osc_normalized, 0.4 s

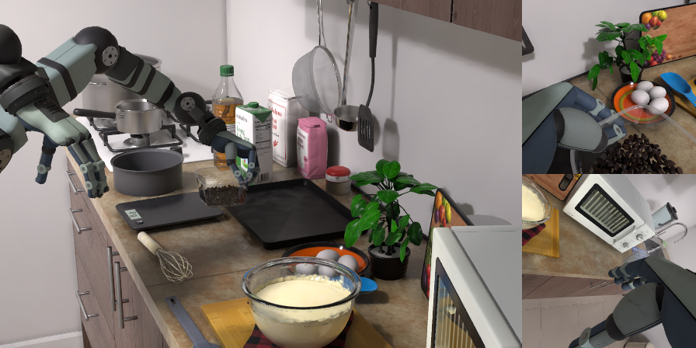R 437 -2 359, 0 0 -100, 100 0 0, 81, tips 13 -10 103, 18 89 104, 3 90 105, -11 90 102. L 401 610 157, 37 -55 -75, -82 -57 2, 0, tips 14 -34 104, 17 -44 106, 4 -43 104, -11 -40 102. Camera 1136 -904 751, -40 86 -33, 91 42 -1

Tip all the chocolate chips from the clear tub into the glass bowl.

[0.001, 0.002, 0.000, 0.000, 0.000, 0.000, -1.00, 0.000, 0.000, 0.000, 0.000, 0.000, 0.000, 0.000, 0.000, 0.000, 0.000, 0.000, 0.000, 0.439, -0.364, 0.193, 0.163, 0.061, -0.143, 1.00, 0.000, 0.000, 0.000, 0.000, 0.000, 0.000, 0.000, 0.000, 0.000, 0.000, 0.000, 0.000]
